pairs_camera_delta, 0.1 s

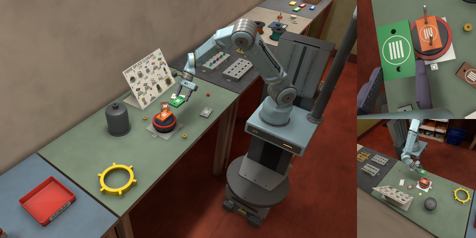R -1 -124 1444, -43 90 8, -78 -41 47, 49. Camera 1040, 0 -75 -66

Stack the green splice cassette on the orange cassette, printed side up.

position x=-48 y=-1 z=-5 rotation rx=+0.0 ry=-1.1 rz=-0.3 grip=-9
